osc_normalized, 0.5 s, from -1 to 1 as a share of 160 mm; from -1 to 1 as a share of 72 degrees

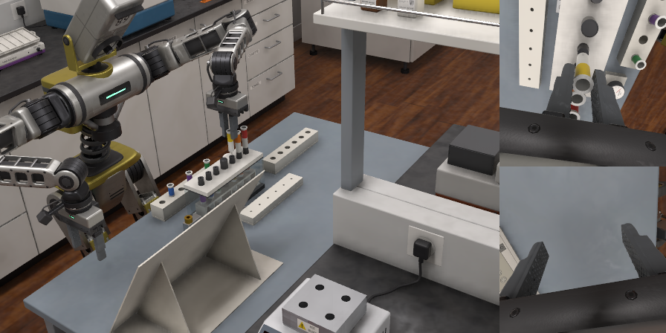R 380 -380 121, 0 0 -100, -100 0 0, 80. L 426 119 217, 0 0 -100, -100 0 0, 19. Base. Camera 1506 -1112 1071, -55 66 -51, 79 60 -7

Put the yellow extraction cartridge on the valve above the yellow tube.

[0.000, 0.000, 0.000, 0.000, 0.000, 0.000, -0.47, -0.007, -0.001, -0.071, 0.000, 0.000, 0.000, 0.83, 0.000, 0.000, 0.000]
